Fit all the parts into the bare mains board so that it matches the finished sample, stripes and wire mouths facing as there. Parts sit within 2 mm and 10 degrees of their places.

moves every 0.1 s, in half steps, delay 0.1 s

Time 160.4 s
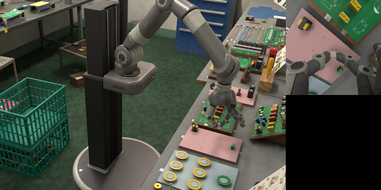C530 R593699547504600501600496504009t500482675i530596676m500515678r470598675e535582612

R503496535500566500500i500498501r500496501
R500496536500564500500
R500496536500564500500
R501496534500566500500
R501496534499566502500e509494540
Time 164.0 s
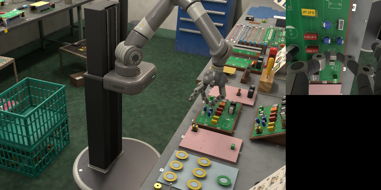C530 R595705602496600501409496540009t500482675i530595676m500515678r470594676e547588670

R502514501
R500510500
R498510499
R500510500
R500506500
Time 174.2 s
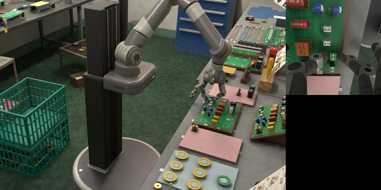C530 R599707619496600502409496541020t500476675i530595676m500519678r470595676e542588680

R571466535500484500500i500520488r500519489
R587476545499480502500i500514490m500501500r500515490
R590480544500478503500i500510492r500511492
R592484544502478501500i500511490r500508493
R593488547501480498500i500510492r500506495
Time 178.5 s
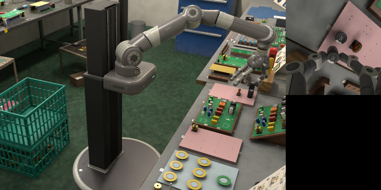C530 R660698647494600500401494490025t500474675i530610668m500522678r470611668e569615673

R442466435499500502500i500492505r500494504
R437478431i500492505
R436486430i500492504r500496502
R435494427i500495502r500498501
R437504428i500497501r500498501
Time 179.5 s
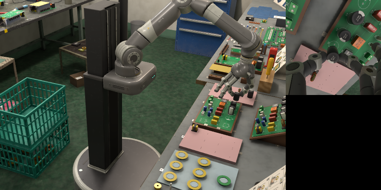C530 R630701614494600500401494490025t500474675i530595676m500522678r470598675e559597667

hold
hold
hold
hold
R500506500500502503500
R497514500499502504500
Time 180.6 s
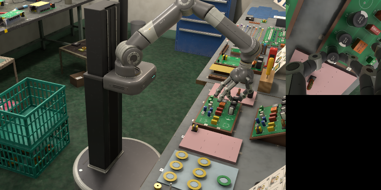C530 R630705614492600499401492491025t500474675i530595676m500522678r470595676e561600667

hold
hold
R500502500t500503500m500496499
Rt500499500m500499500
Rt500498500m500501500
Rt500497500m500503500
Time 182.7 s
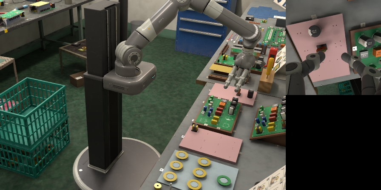C530 R642698641496600495446493416037t500468676i530624657m500529678r470622659e556595670

R514524531501470498500
R508516516501486498500
R502504501500496500500
hold
hold
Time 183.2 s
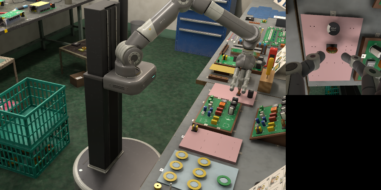C530 R644701645497600494460493409037t500468676i530624657m500529678r470622659e557597671

R499514502t500497500m500503500
R499530502
R502540501
R500540500
R500528500
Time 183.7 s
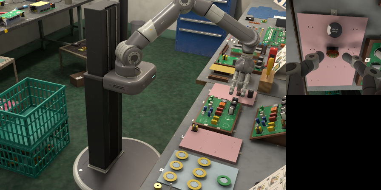C530 R645709645497600494459494409043t500466676i530624657m500532678r470622659e559600672

R500514500
hold
R498500499
hold
hold
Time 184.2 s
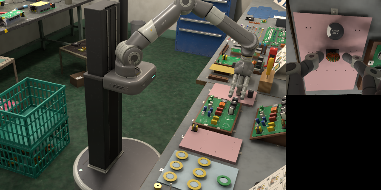C530 R644711645497600494459494409043t500466676i530624657m500532678r470622659e560601672

Rt500504500m500495500r500502498
Rt500505500m500494500
Rm500494500
Rt500505500m500494499
Rt500505500m500494499r500503497
Rt500501500m500497499
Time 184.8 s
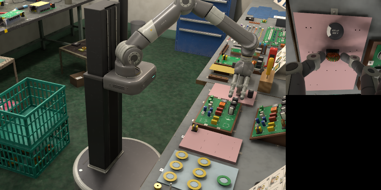C530 R644711645497600494459494409031t500471676i530624657m500525678r470621660e560601672

Rt500503499i500497503m500493498r500501499
Rt500507498i500493506m500488496r500498502
R500496500t500508497i500493506m500486495r500494505
R498480496t500509497i500492506m500486496r500492506
R496462489i500492506r500492506
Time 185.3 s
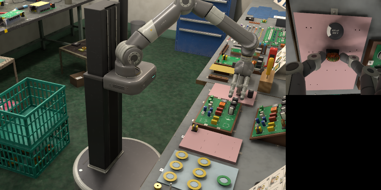C530 R644709645497600494459494409029t500471676i530617663m500524678r470615665e559600672

R484454465i500492506r500494504
R471452440i500492505r500495504
R463460421i500492505r500495503
R461468414503500500500i500492505r500495503
R461476414i500492505
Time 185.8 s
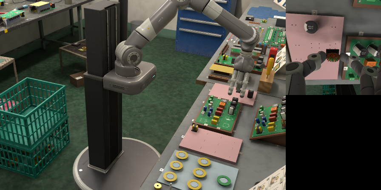C530 R637698628498600495459495409029t500472675i530605672m500524678r470606671e553591664

R459480413i500494503r500497502
R457486411501502498500
R459490410
R457492408503500500500i500498501
R459496410
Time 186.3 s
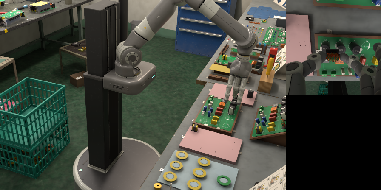C530 R625694603499600497459497409029t500472675i530598675m500524678r470603673e549585652

R459500410503500500500
R459504410
R459510410
R459516413
R459524415
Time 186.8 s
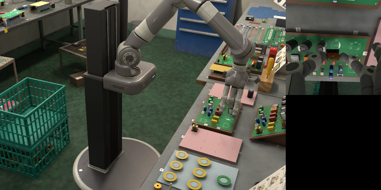C530 R614696578499600499459499409029t500472675i530597676m500524678r470603673e549585640

R464532422
R475538445e518520471
R485538471e517518485
R493522489e511510493
Re504502498
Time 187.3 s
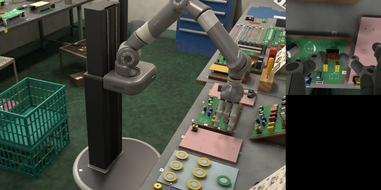C530 R608705565499600499459499409029t500472675i530597676m500524678r470603673e553589633

R500500500
hold
hold
R500506500500502500500
R500512497500504500500
R501514498
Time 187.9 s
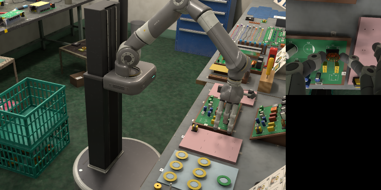C530 R608706565499600499457498410029t500472675i530597676m500524678r470603673e554590633

R500510500
R499508502
R500508500
hold
hold
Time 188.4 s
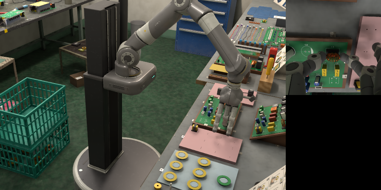C530 R608709565499600499457498410029t500472675i530597676m500524678r470603673e555591633

hold
R500502500t500504499i500499500m500493498
Rt500499500i500499500m500499500
Rt500498500i500501500m500501500
Rt500498500i500501500m500503500
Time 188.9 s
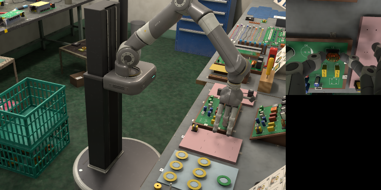C530 R608709565499600499457498410031t500470676i530596676m500525678r470603673e555591633

Rt500497500m500504500
Rt500497500m500504500
Rt500498500i500508496m500504500r500506496
R500498500i500515491r500511492
R500482500i500516490r500516489
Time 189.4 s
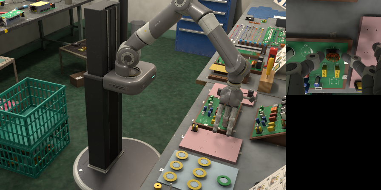C530 R608709565499600499457498410040t500467676i530601674m500530678r470606671e555591633

R494462498i500514490r500513490
R472452494i500514490r500510492
R447452490i500510492r500506495
R428462485i500507494r500504496
R416476481r500502498
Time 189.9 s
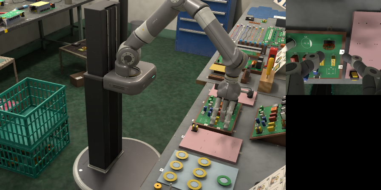C530 R600698563500600498457498410041t500467676i530622659m500531678r470623658e545583633

R412490480502498501500
R411500481r500501499
R414512481
R422524483
R447532487500500500500
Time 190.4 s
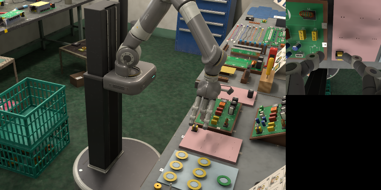C530 R576698557500600499458499409041t500467676i530625657m500531678r470624657e534576631

R471534492
R488522499
hold
hold
hold
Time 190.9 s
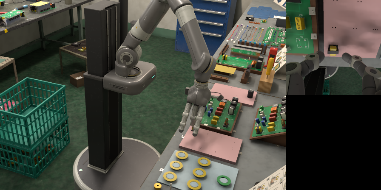C530 R570704556500600499458499409041t500467676i530625657m500531678r470624657e535577629

R501510498
R500522500500498500500
R500526500
R498524499
R500520500
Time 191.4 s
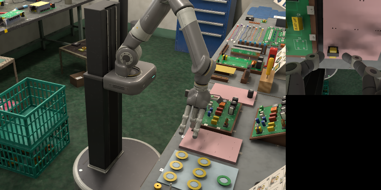C530 R570709556500600499459499409041t500467676i530625657m500531678r470624657e538579627

R500512500
hold
R500502500
hold
R500500500
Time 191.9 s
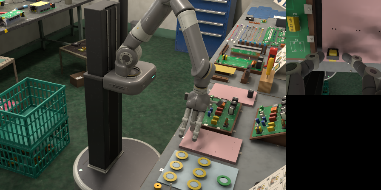C530 R570711556500600499459499409041t500467676i530625657m500531678r470624657e539580627

Rt500504500m500495500
Rt500505500
Rt500505500m500495500
Rt500505500m500494500
Rt500505500m500495500
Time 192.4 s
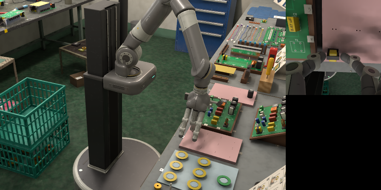C530 R570711556500600499459499409031t500471676i530625657m500526678r470624657e538580627

Rt500505500m500494500
Rt500502499m500496498r500500501
Rt500504498i500495504m500491496r500496504
Rt500507497i500493506m500487495r500493506
Rt500508497i500492506r500493506
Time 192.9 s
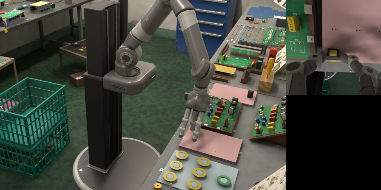C530 R570711556500600499459499409026t500473676i530621660m500522678r470621660e538580627

R499496502i500492506r500492506
R500482503t500508498i500492506m500488496r500492506
R505466509i500492505r500492506
R522456530i500492505r500492505
R538458552i500492505r500492505
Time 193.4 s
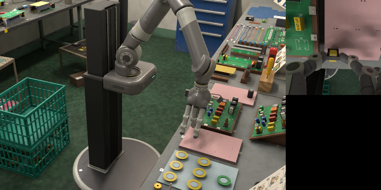C530 R572704559500600499459499409025t500474675i530608669m500522678r470609669e535577630

R547474567i500492505r500492504e493490542
R548494568i500492504r500492504
R536514551i500491504r500493503
R521526529r500493503
R509520512
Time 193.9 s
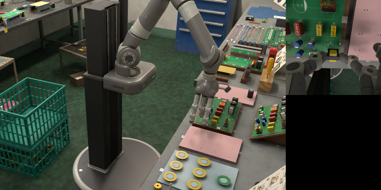C530 R582704574500600499459499409025t500474675i530596675m500522678r470597675e535576638

hold
hold
hold
R500506500
R502512501
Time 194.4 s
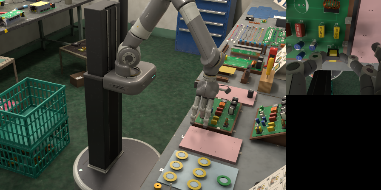C530 R583705574500600499459499409025t500474675i530595676m500522678r470595676e536576638

R500514500
R500512500
R500508500
R500506500
R498504499
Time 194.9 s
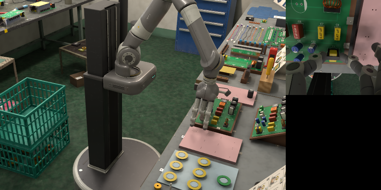C530 R583708574500600499459499409025t500474675i530595676m500522678r470595676e538578638

R498502499
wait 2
R500502500t500504499m500494498
Rt500499500m500499500
Rt500498500m500501500
Rt500497500m500502500
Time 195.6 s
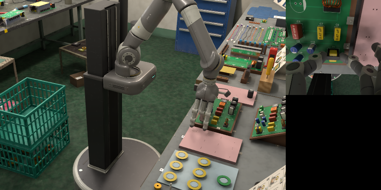C530 R583709574500600499459499409027t500473676i530595676m500523678r470595676e538578637

Rt500496500m500504500
Rt500497500i500502499m500504500r500502499
Rt500499500i500511495r500511495
R500496500i500516491m500502500r500520489
R502478501500498500500t500499500i500516490r500520488
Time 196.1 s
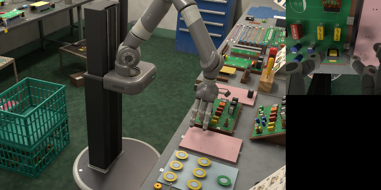C530 R583708574500600499459499409036t500469676i530607669m500528678r470610668e538578638

R506460505500490500500i500515490r500516489
R521462519500468500500i500511493r500510492
R537476531500448500500i500508494r500506495
R544486534500438500500i500505495r500503497
R543490536500436500500r500504496
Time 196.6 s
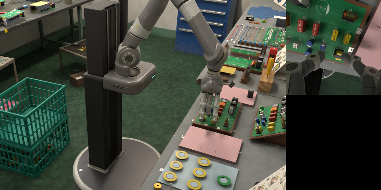C530 R591700581500600498500498400037t500469676i530622659m500529678r470622659e533575639

R545490537500436500500i500503497r500503497
R546492538502436501500r500504496
R545494537502436501500i500501500
R543494536500436500500i500501500
R543494536501436498500r500503497
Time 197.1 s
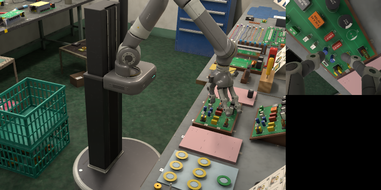C530 R602698590501600499554499416037t500469676i530626656m500529678r470622660e534575639

R545496537501436498500
R545496537500436500500
R543496539500436500500
R545496537500436500500r500503497
R543496536500436500500
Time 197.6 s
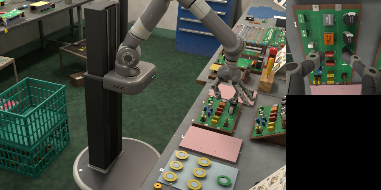C530 R616697602501600499595499470037t500469676i530625657m500529678r470620661e537577638

R543498536500436500500
R545498537501436498500r500503497
R545496537501436498500
R543496536500436500500r500503497e523514503
R542498537500436500500r500503497
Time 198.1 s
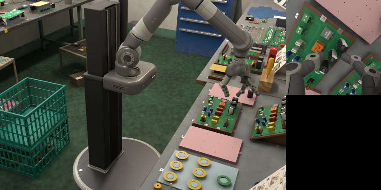C530 R628696613501600500595499532037t500468676i530625657m500529678r470618663e543581637

R543500539500436500500r500506494
R543498536500436500500
R545498537501436498500
R545500537501436498500
R543500536500436500500
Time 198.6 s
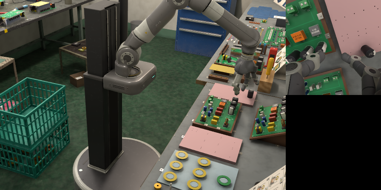C530 R640696623500600501557499582037t500468676i530625657m500529678r470619662e550586636

R543500536500436500500
R543502539501436498500
R543502539501436498500
R543502536500436500500
R543506536500436500500
